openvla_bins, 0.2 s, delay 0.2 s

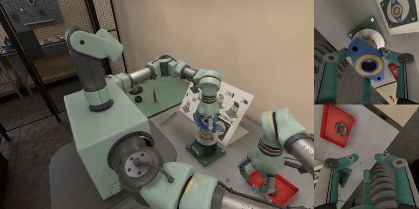R 329 246 574, 10 82 57, -87 35 -35, 44, tips 0 -30 147, 26 15 147, -26 16 147. L 233 102 826, 10 81 57, 87 -35 35, 55, tips 0 39 147, 30 -17 146, -29 -15 146. Base. Camera 758, -10 -82 -57

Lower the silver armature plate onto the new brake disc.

128 128 128 128 128 128 79 128 128 128 128 128 128 128 128 128 128 131 130 128 128 128 73 128 128 128 128 128 128 128 128 128 128 128 128
